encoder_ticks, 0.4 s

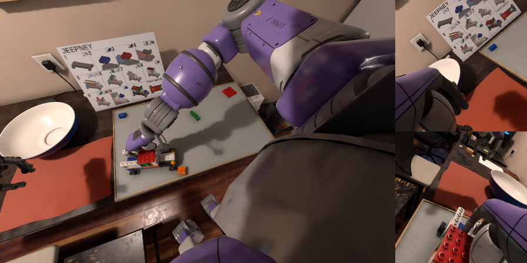R joints 107 37 -122 122 36 -34 59, 367 -6 114, -8 4 -100, 57 82 -1, 45, tips 14 7 120, 15 88 121, 6 45 63, -10 43 55. L joints 84 71 -75 99 80 -43 -3, 515 303 176, 0 0 -100, -86 50 0, 24, tips 15 -27 124, 24 -67 126, 7 -66 125, -10 -40 66. Torso joints 466. Base. Head -41 61. Camera 119 -43 586, 37 -32 -87, -66 -75 0
3270,2471,661,3433,2461,1661,2717,45,14,7,120,15,88,121,6,45,63,-10,43,55,2999,2853,1189,3179,2962,1564,2020,24,15,-27,124,24,-67,126,7,-66,125,-10,-40,66,466,0,0,2048,1581,2742

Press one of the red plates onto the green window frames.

3265,2472,670,3447,2439,1634,2726,44,15,7,120,15,87,121,6,44,73,-10,42,62,2999,2853,1189,3180,2962,1564,2020,24,15,-27,124,24,-67,126,7,-67,125,-10,-40,66,466,0,0,2048,1581,2742
